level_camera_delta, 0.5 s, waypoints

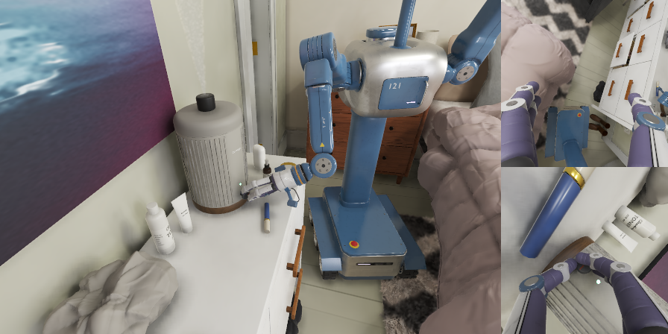R -39 496 620, -92 40 0, -31 -70 -64, 10, tips 0 -20 145, 12 -4 141, -12 19 147. L 738 247 568, -33 87 -35, -94 -35 2, 126, tips 0 75 145, 12 -74 147, -12 -74 147. Camera 1368, -4 54 84, 100 7 0

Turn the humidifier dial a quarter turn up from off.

R512491500500500500566t500472500i500548505m500528500 L500500500
